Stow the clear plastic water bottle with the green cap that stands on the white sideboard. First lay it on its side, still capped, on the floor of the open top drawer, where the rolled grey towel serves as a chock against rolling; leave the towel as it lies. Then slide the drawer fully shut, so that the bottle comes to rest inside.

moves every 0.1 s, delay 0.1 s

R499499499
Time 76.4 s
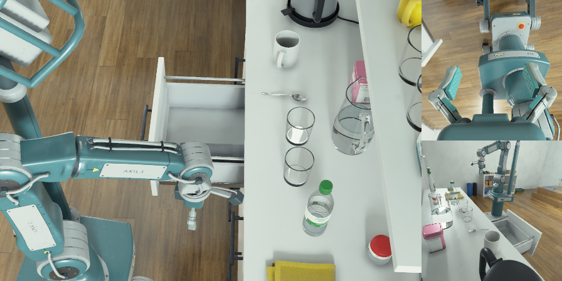C556 R491809409500600500483500401070

R504500501499501498500
R512502505496502495500
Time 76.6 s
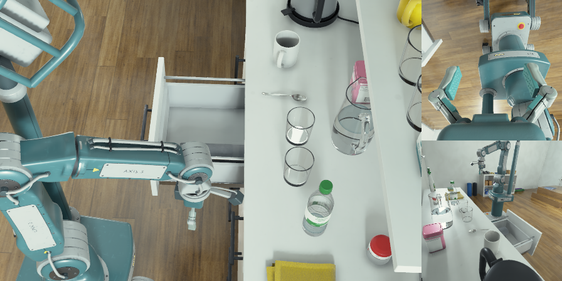C556 R491809410501600500483500402070

R520505509493504491500
R526507512491505489500
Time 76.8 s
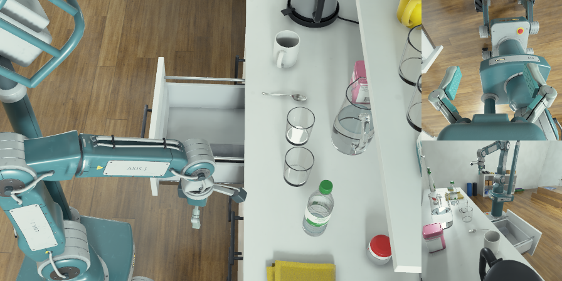C556 R496811412507600494480496402070

R529508515491506487500
R530509517491506486500
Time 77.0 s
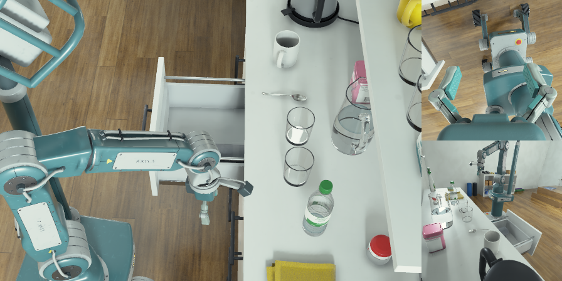C556 R502813415515598487475491404070

R531509518491506486500
R530510517492506486500
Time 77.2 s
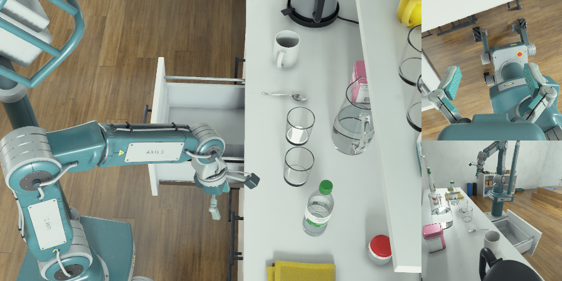C556 R509815419524595479469487406070

R529511517492506485500
R529511516491506485500
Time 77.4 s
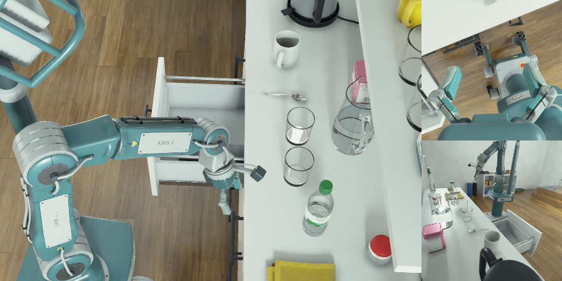C556 R515818423533590472463485408070

R528511515492505485500
R528511513492505484500
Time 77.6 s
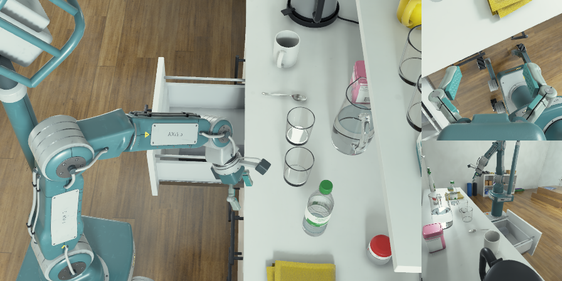C556 R522821427541584465458483411070

R527512512492505484500
R526512512493504484500
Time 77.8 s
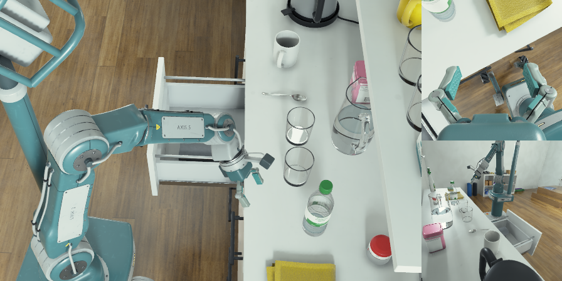C556 R528824430549576458453483414070

R526512513493504484500
R526512513493504484500
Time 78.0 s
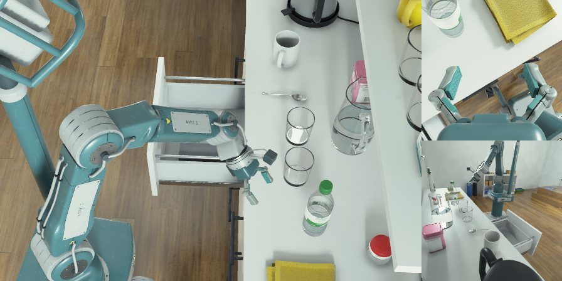C556 R534827433556568453448485416070

R524513513493503484500
R524514512494502483500
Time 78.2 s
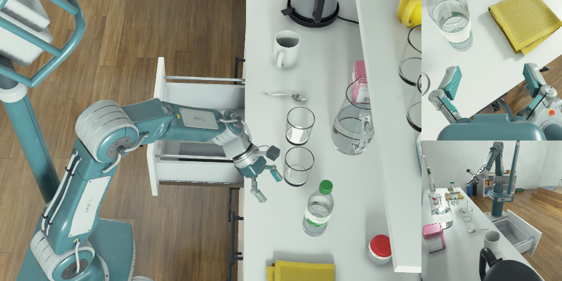C556 R539830436562558448444486418070

R523514512494502483500
R521513511494503483500
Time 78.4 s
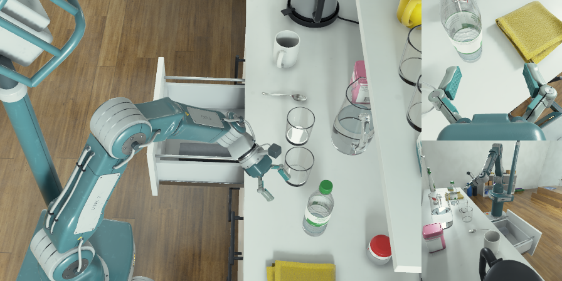C556 R545834439568548444441490420070

R519513509494503483500
R518514508494502484500
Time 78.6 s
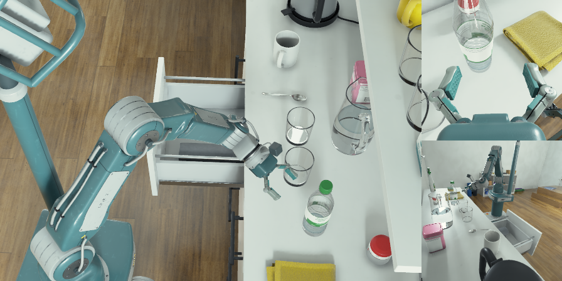C556 R549837441572536441438494421070

R515513507494501485500
R510509505495501487500
